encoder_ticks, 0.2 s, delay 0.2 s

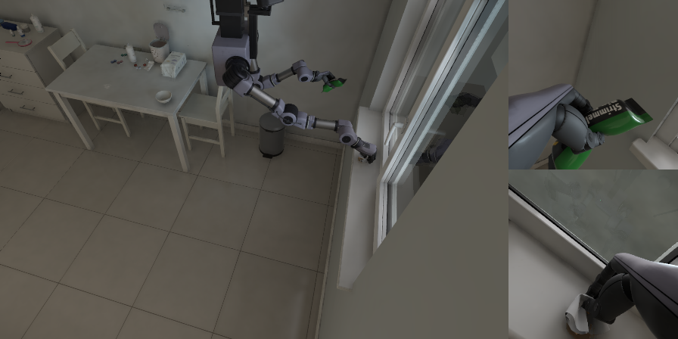R joints 51 5 38 -1 -34 5, 787 -344 249, 30 -4 -95, 95 -11 30, 0, tips 16 31 124, 20 43 123, 5 40 121, -11 47 122, -28 48 109. L joints 6 -4 117 155 56 -101, 599 180 337, 78 -28 -55, -42 -90 -15, 14, tips 16 -29 125, 21 -57 126, 5 -58 125, -11 -53 122, -29 -53 109. Torso joints 559. Base. Camera 300 -1540 1565, -8 62 -78, 99 12 -1
2623,2105,2476,2035,1661,2108,0,16,31,124,20,43,123,5,40,121,-11,47,122,-28,48,109,2114,1997,3380,3810,2686,895,14,16,-29,125,21,-57,126,5,-58,125,-11,-53,122,-29,-53,109,559,0,0,2048

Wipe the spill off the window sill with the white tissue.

2611,2087,2473,1994,1675,2145,0,19,67,107,19,27,114,5,37,119,-11,48,122,-28,48,109,2113,2001,3384,3813,2690,895,0,16,-33,124,21,-54,125,5,-58,125,-11,-51,121,-29,-52,109,559,0,0,2048
